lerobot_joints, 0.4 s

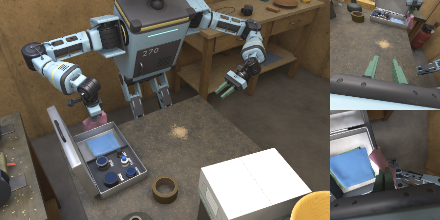R joints 127 94 -115 126 90 -93 123, 280 -447 105, -24 0 -97, -97 0 24, 3. L joints 91 59 -82 104 -46 46 -73, 470 139 147, 0 -88 -47, -100 0 0, 34. Torso joints 436. Base. Camera 1237 -621 930, -66 38 -65, 50 86 0
{"right_j1.pos": 126.6, "right_j2.pos": 94.2, "right_j3.pos": -115.2, "right_j4.pos": 126.4, "right_j5.pos": 89.5, "right_j6.pos": -92.8, "right_j7.pos": 122.6, "right_grip.pos": 3, "left_j1.pos": 90.6, "left_j2.pos": 58.5, "left_j3.pos": -82.4, "left_j4.pos": 104.3, "left_j5.pos": -45.6, "left_j6.pos": 46.0, "left_j7.pos": -73.4, "left_grip.pos": 31, "t1.pos": 436.4, "forward.pos": 0.0, "left.pos": 0.0, "turn_left.pos": 0.0}

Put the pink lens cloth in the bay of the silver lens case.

{"right_j1.pos": 124.8, "right_j2.pos": 88.9, "right_j3.pos": -115.6, "right_j4.pos": 121.0, "right_j5.pos": 90.6, "right_j6.pos": -90.4, "right_j7.pos": 122.0, "right_grip.pos": 3, "left_j1.pos": 90.5, "left_j2.pos": 58.5, "left_j3.pos": -82.4, "left_j4.pos": 104.2, "left_j5.pos": -45.6, "left_j6.pos": 46.0, "left_j7.pos": -73.4, "left_grip.pos": 31, "t1.pos": 436.4, "forward.pos": 0.0, "left.pos": 0.1, "turn_left.pos": 0.0}
